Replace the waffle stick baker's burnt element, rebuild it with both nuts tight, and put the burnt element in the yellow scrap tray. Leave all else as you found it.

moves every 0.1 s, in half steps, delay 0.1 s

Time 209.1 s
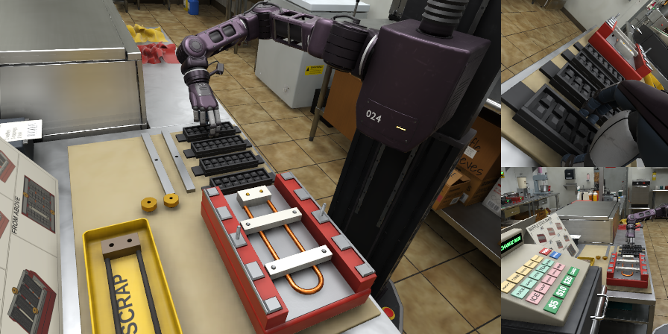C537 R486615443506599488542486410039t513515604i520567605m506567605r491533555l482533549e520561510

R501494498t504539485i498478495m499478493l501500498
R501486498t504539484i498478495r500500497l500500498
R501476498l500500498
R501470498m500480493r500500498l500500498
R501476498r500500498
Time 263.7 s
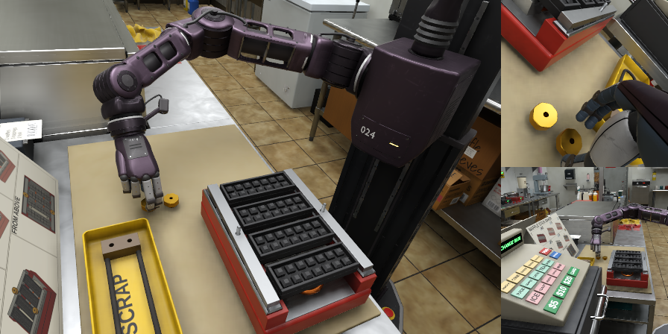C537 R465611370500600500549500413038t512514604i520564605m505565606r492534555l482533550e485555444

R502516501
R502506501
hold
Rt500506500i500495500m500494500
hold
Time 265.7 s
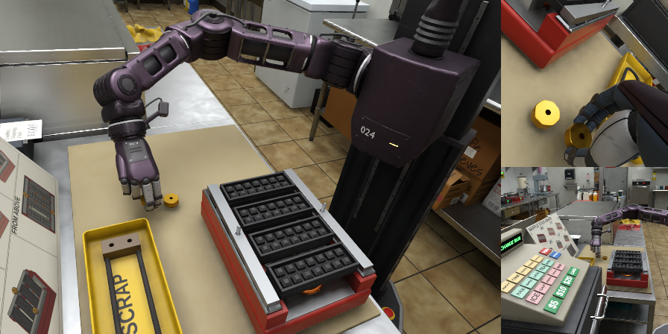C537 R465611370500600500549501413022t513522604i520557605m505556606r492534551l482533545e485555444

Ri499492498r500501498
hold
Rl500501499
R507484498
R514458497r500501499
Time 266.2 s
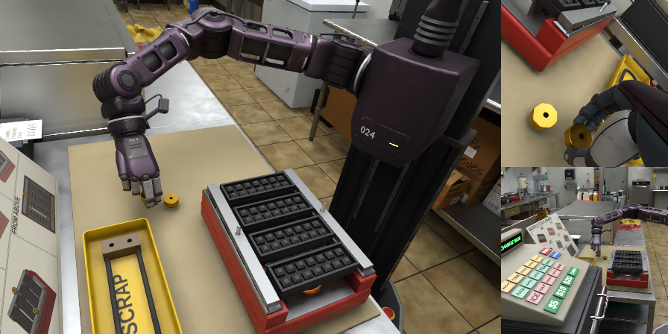C537 R465610370500600501549501413022t513522604i520556605m505556605r492534548l482534543e485555444

R532436495500502500500e506462513
R557428492500506500500e508452523
R578432487500508500500e510454525
R592442484500508500500e511456521
R599452482500510500500e513456516
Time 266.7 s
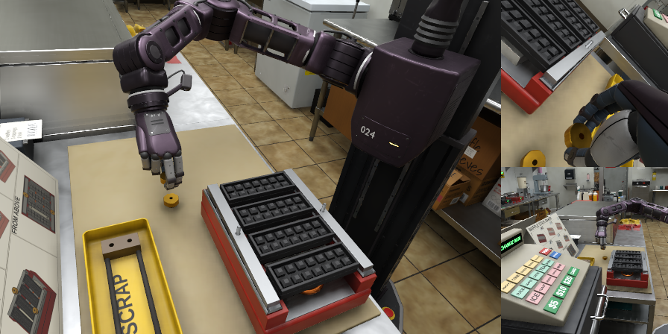C537 R479593367500600500545501411022t513522604i520556605m505556605r492535547l482535543e487544449

R603460482501510498500e514458508
R603468482501510498500e515458499
R606474481500510500500e516456491
R609478480500510500500e521450485
R609480480498510499500e526444476
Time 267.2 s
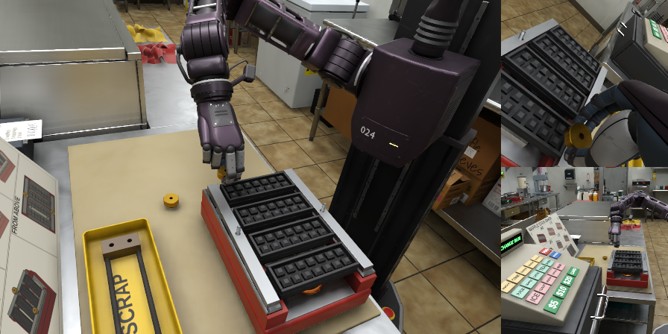C537 R505586362499600501537501407022t513522604i520556605m505556605r492535547l482535543e492532448

R606486481499510497500e531440469
R609490480501510498500e537436459
R608496482500510500500e540446453
R609500480500510500500e549444446
R596508484498510499500e551448447
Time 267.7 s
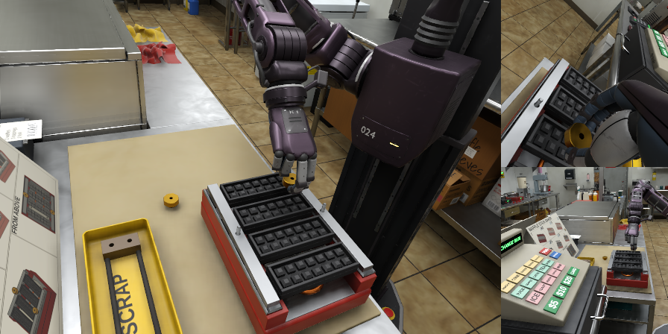C537 R532584357500600500529501404022t513522604i520556605m505556605r492535547l482535543e502517437

R572516487501508498500e540466453
R543516493e519488469
R519508496e506498485
Re499500497
R502500501
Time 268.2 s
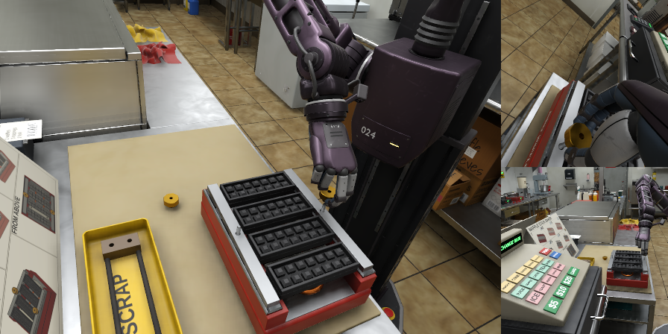C537 R542587355500600501525501403022t513522604i520556605m505556605r492535547l482535543e507512430

hold
R503500499
hold
hold
hold
R501500498
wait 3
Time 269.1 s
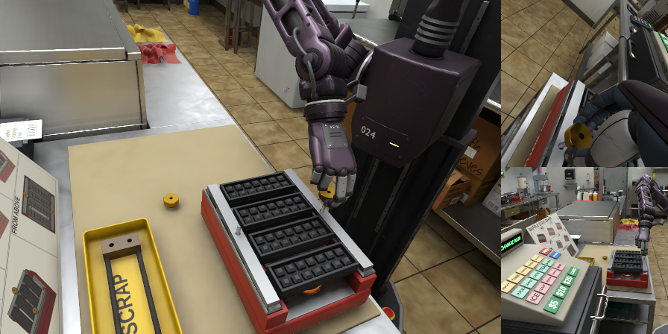C537 R541587355500600501525501403022t513522604i520556605m505556605r492535547l482535543e507512430

R504506500499500502500e497504497
R504514501497500501500e493510495
R504518501e490514494
R503516499e490514494
R503508499e493510495
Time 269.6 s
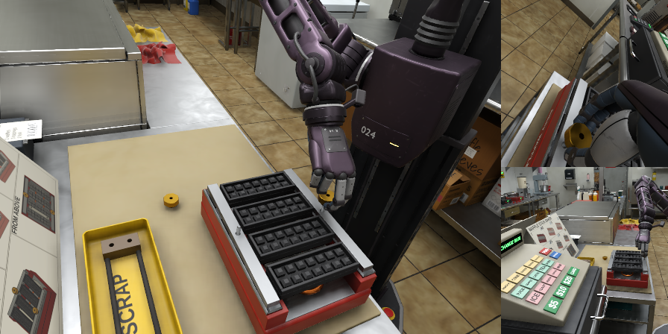C537 R542589355500600500525500403022t513522604i520556605m505556605r492535547l482535543e505514429

hold
hold
R502504501t501518495i499491497m499492497r499501500
R504508501t501520494i499490497m499490497
R504508500t501521494
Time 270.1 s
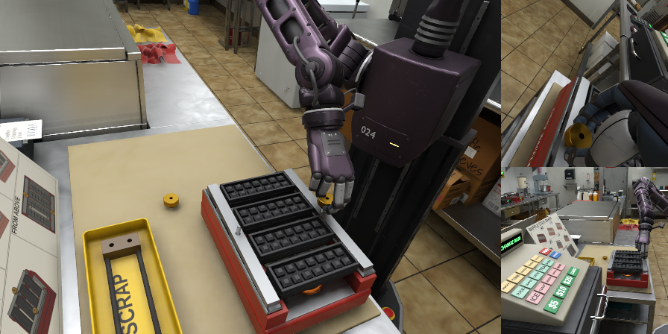C537 R542591355500600500525500403022t512522604i520556605m505556605r492536547l482535543e504516428

R504508500500506500500t502521493
R504506501502532501500m500490496e497508490
R504502500502562501500
R503502499500584500500
R503502499499596502500
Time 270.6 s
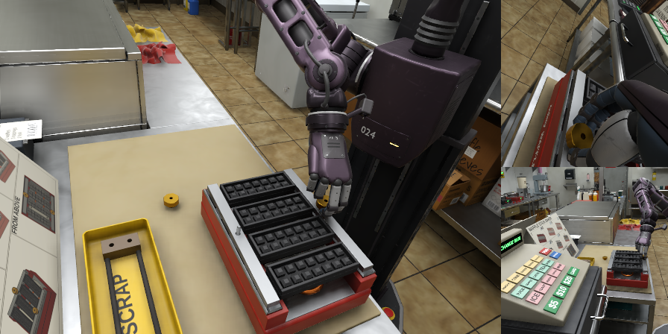C537 R542592355500600500498500400021t510523604i520556605m504556606r491536547l482535543e506515424

R503502499499602502500t505520494i498490497
R503502499500604500500e574470430
R503502499500604500500
R503502499502606501500e594472435
R503502499502604501500e592482439
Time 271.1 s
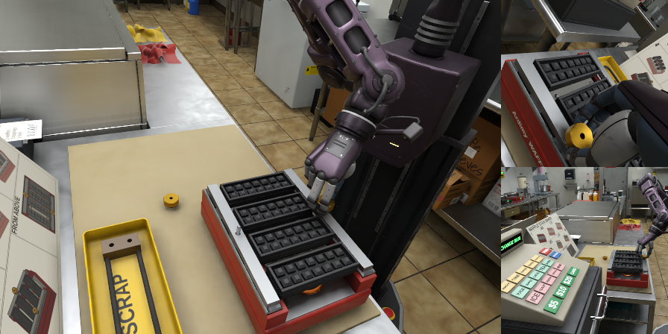C537 R542592355501600500428500431021t511522604i520556605m504556606r491536547l482535543e519510411

R503502499501604503500e557510441
R503502499501604503500e543520444
R503502499502606501500t505520494r500500499e561508453
R503502499500586500500t503511498i499495499m500495499e568496468
R504502500500558500500t499500500i500500501m500500501r500500501e550496481
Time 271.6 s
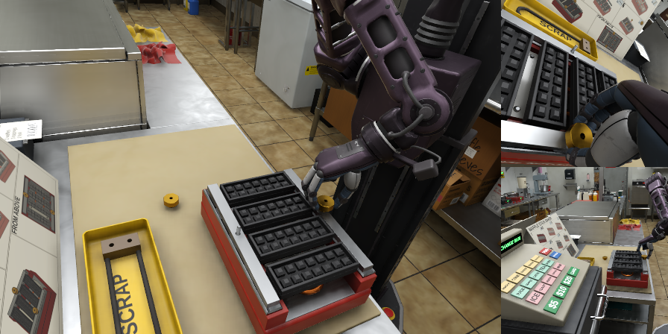C537 R542592355500600500403500522021t511522604i520556605m504556605r491536547l482535543e538509396

R502502501500528500500t500498500i500502500m500502500r500500501
R502502501t500496500i500503500m500504500
Rt501492500i500508499m500508499r500500501l500500501
Rt501492500r500500503l501498502
Rt501495500i500504500m501504499r500498505l500498504
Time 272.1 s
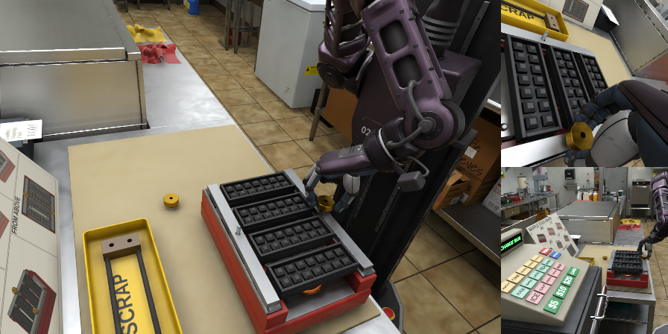C537 R542592355500600500408500540033t511517605i520563605m504563606r491536548l482535543e541509395

Rr500499503l500499503
Rt501500500l500500502
Rr500500502l500501503
R499500502
hold
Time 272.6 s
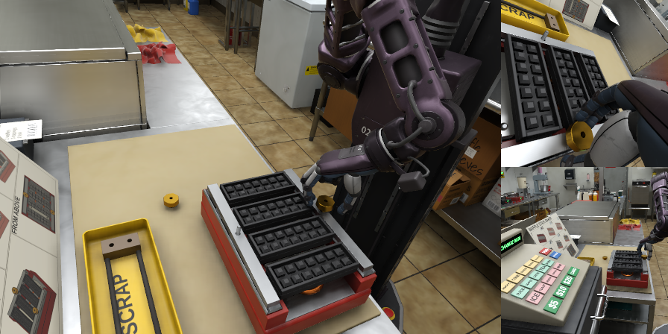C537 R542592355500600500408500540039t513513604i520565605m505565605r491534553l482534548e541509395

Rr500500502l500500501
hold
hold
R503498499500458500500r500499501e467502513
R501496498500414500500e429508528
R500496500498390499500e429496545
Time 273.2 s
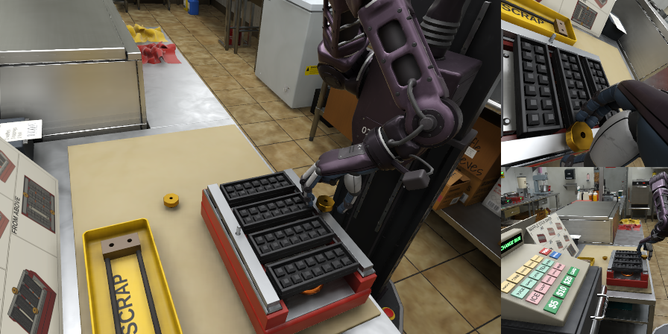C537 R542592355500600501401500513039t513513604i520565605m505565605r491534556l481534549e535510398

R500498500498390499500e461476556
R504498501500390500500
R504498501500390500500
R500500500500392500500e398530564
R498500499498390499500
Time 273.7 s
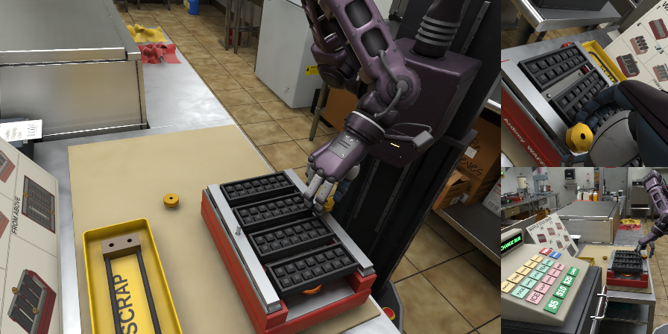C537 R542592355500600500426500432039t513513604i520565605m505565605r491533556l482534549e524507410

R500500500501392498500
R502500501501392498500e431536568
R502500501500400500500
R500500500498410499500
R499498497499420497500e457552522
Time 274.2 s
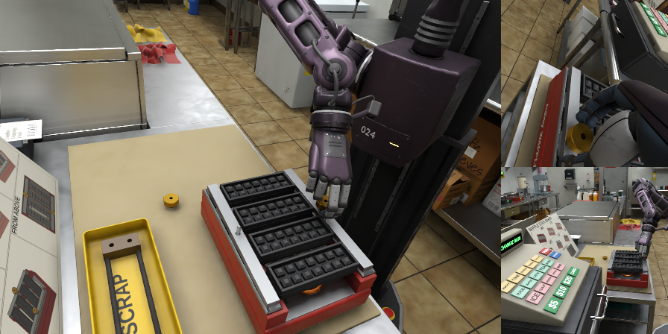C537 R542592356499600500516500401039t513513604i520565605m505565605r491533556l482534549e503518427

R500498496499422497500e437594512
R499500497500422500500e434622500
R498502499500414500500t500505500i500495500m500495500l501499501
R500500500500402500500
R504500500500406500500t500505500i500495500
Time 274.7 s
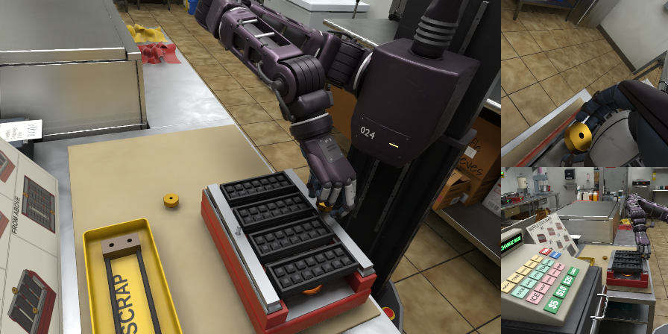C537 R541592355500600500578500438032t513516605i520561605m505561605r491533556l482533550e490543426

R504500500500432500500t500504500i500494500m500495500
R503500499500486500500t500504500m500495500
R502500501499550502500t500504500e499466530
R502500501499588502500t501509498i499495499m500496499r500500499
R504498501499596502500t503529489i497484495m499487494r500500498l500500498e519408540
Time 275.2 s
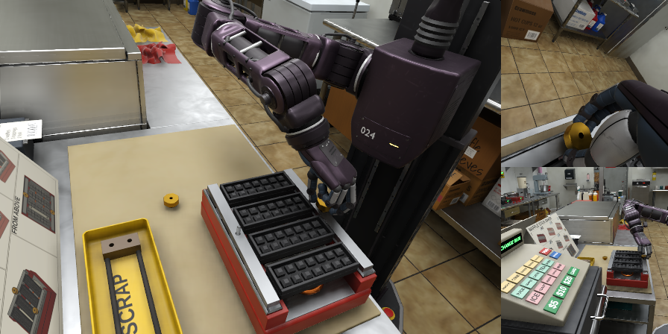C537 R542592355500600500576501435024t512521605i521557606m505557606r491533556l482533550e490542426

R503498499498592499500t506542477i496477490m499479489r500500497e537394525
R503498499498588499500t505535483i497480492m499481491l501500498
R503498499500586500500t504533485m499482493r500500497l501500498e534442496
R501498498500590500500t502527489i500484495m498486495
R501498498500600500500t502522492i499487496m499488496r500500498l500500498
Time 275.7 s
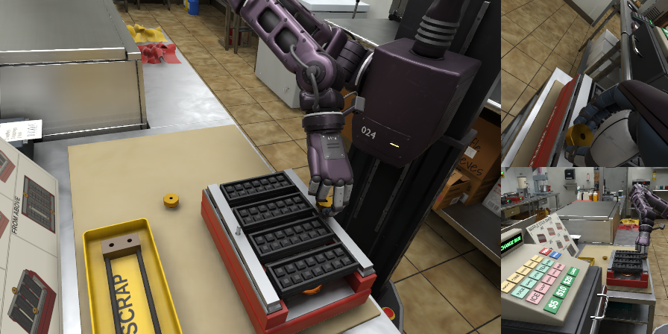C537 R542592355500600501509501400021t513523604i520555605m506556605r492533552l483533547e499524427

R503498499500608500500t501516495i499490497m498491496r500500498l500500498
R503498499500610500500t500511497i499492498m499493498r500500498
R503498499499612502500t500508498i499494499m499495498r500500498l500501498e585450424
R503498499499612502500t500506499i499495499m500496499r500501498e617432430
R503498499499610502500t501507499i499496499e628436440
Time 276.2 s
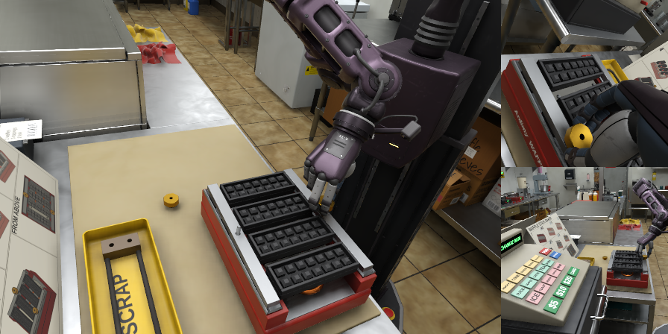C537 R542592355500600500424500435022t512521604i520555606m505557605r492533549l482534544e517512410

R502498501500610500500l500501499
R502498501500610500500t502509498m500495498r500501499e560506444
R500500500500610500500i499495499e560508450
R502500501500594500500t501505499i500497499m500497499e568498464
R504498501499562502500t500501500i500501500m500500501r500499500e555494480
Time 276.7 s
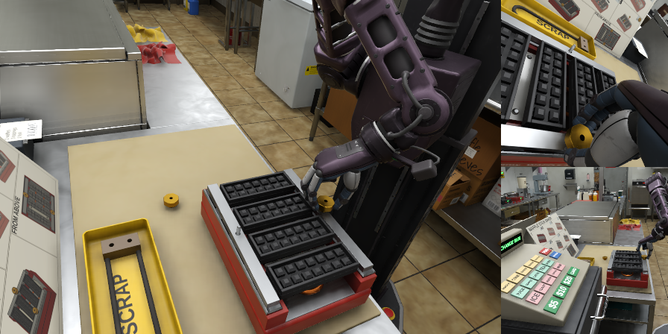C537 R541592355500600500401500516022t512521605i520555606m506557605r492535548l482535544e533510399

R504498501500532500500t500498500i500503500m500502500r500499501
Rt500496500i500504500m500504500
Rt500491500i499509500m500508499r500500501l500500501
Rt500494500r500500503
Rt501496500i499505500m500503500l500499504
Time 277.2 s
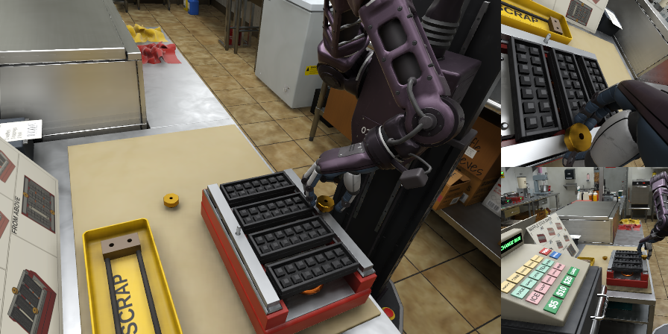C537 R542591355500600500407500536035t512515605i520563606m506563606r492534549l482534544e540509396

R500500500500496500500t501500500r500499503
R500502500502462501500i500499500r500501503l500499502e470502510
R500502500502422501500r500501503l500500501e433510523
R500502500500398500500r500501503l500500501e439494541
R500500500498390499500e459478555
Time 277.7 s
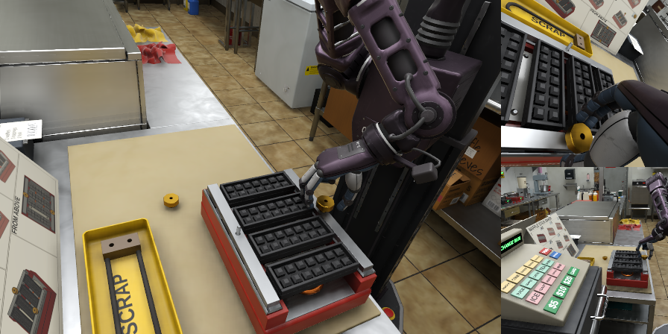C537 R541592355500600501400500492038t513514605i520565606m506565606r492534554l482533548e531510400

R502498501498390499500l501499502
R504498501500390500500
R501500503500392500500e400532564
R499500502500392500500l500500501
R497500501501392498500
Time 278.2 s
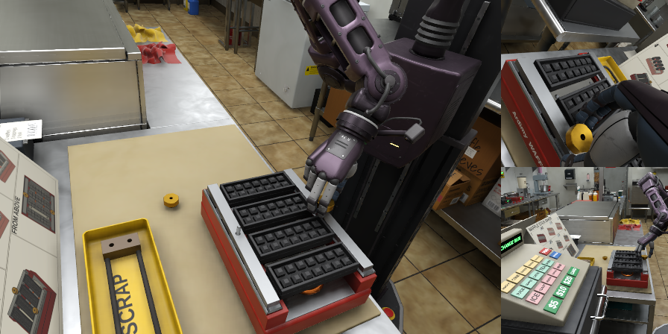C537 R542592355500600500449500414038t513514605i520565606m506565606r492534555l482533550e513512416

R500500500501394498500e431538568
R502500501498400499500
R501500498498412499500
R501500496501418498500e459546523
R500498496501420498500e440590511
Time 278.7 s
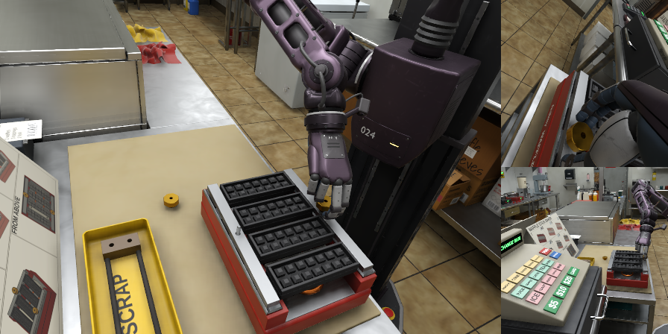C537 R542592356499600500523500403038t513514605i520565606m506565606r492534555l482533550e502519427

R501498498500418500500e432624499
R498500499500412500500t500505500i500493500m500494500
R500502500500400500500
R503500499498408499500t500505500i500493500m500494500
R504500500498432499500t500505500i500495500m500495500
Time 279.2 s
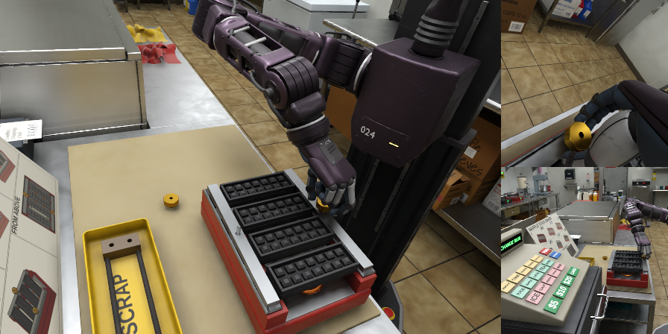C537 R541592355500600500588500452028t513518605i520559606m506559606r492534555l482533550e490547423

R502500501500486500500t500505500i500498500
R502500501502550501500t500504499i500495499m500497499e499466530
R502500501501590503500t501515496i499490497m499492497r500500498l500500498
R504500501499596502500t503524491i498484495m499487494l501500498e518410541
R504498501498592499500t504522492i498486495r500500497e534396528
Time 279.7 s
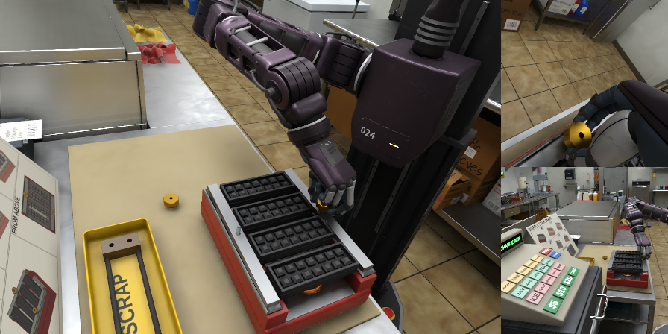C537 R541592355499600501565501424021t511523604i521557606m505556605r492534554l482533549e492538427

R504498501498588499500i498485496l501500498
R504498501500584500500t505520493m500490496r500500498e532440495
R504498500500588500500t505518494i497487496m500491497r500500498l500500498
R504498500500598500500t505515496i497489497m500492498r500500498l500500498
R504498500497608501500t505511498i498491498m500495499r500500498
